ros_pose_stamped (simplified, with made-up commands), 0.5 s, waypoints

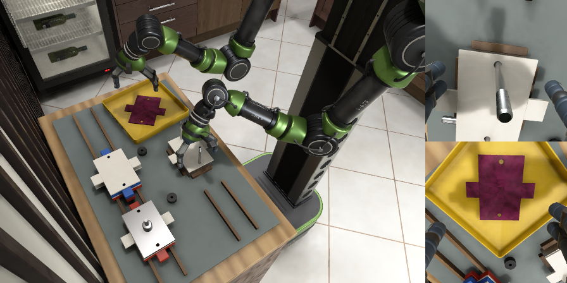R 524 -333 1013, -7 -7 -100, -85 52 2, 115, tips 0 -67 145, 12 65 147, -12 66 146. L 461 -32 921, 0 11 -99, 100 5 0, 111, tips 0 65 145, 12 -63 147, -12 -63 147. Base. Camera 784 466 1783, -37 -48 -80, -84 54 6
right_pose: {position: {x: 0.5238, y: -0.3326, z: 1.0132}, orientation: {x: 0.490, y: -0.870, z: 0.015, w: 0.046}}
right_gripper: {position: 0.1149}
right_thumb: {thumb_x: 0.0000, thumb_y: -0.0665, thumb_z: 0.1454}
right_index: {index_x: 0.0115, index_y: 0.0654, index_z: 0.1469}
right_middle: {middle_x: -0.0115, middle_y: 0.0655, middle_z: 0.1465}
left_pose: {position: {x: 0.4607, y: -0.0323, z: 0.9214}, orientation: {x: -0.688, y: -0.724, z: -0.040, w: 0.039}}
left_gripper: {position: 0.1109}
left_thumb: {thumb_x: 0.0000, thumb_y: 0.0649, thumb_z: 0.1453}
left_index: {index_x: 0.0115, index_y: -0.0631, index_z: 0.1469}
left_middle: {middle_x: -0.0115, middle_y: -0.0632, middle_z: 0.1468}
base: {forward: 0.0000, left: 0.0000, turn_left: 0.000}

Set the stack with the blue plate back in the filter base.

right_pose: {position: {x: 0.5919, y: -0.2677, z: 1.0158}, orientation: {x: 0.558, y: -0.830, z: -0.008, w: 0.022}}
right_gripper: {position: 0.1143}
right_index: {index_x: 0.0115, index_y: 0.0653, index_z: 0.1469}
left_pose: {position: {x: 0.4701, y: -0.0348, z: 1.0139}, orientation: {x: -0.688, y: -0.724, z: -0.039, w: 0.040}}
left_gripper: {position: 0.1152}
left_thumb: {thumb_x: 0.0000, thumb_y: 0.0669, thumb_z: 0.1452}
left_index: {index_x: 0.0115, index_y: -0.0657, index_z: 0.1467}
left_middle: {middle_x: -0.0115, middle_y: -0.0656, middle_z: 0.1467}
base: {forward: -0.0001, left: 0.0000, turn_left: 0.000}
